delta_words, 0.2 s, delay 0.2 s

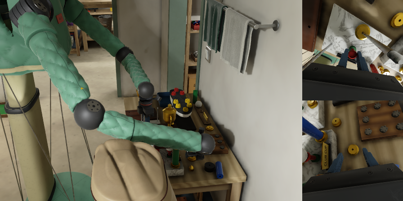R 206 932 1207, -9 76 64, 99 0 15, 60. L -30 899 1439, 0 100 1, 38 1 -92, 25. Base. Camera 980, 0 46 89, 100 0 0

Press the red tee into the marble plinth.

R left 1 up 1 tipaway 0 L up 1 near 1 tipaway 0 open 13 B500500500
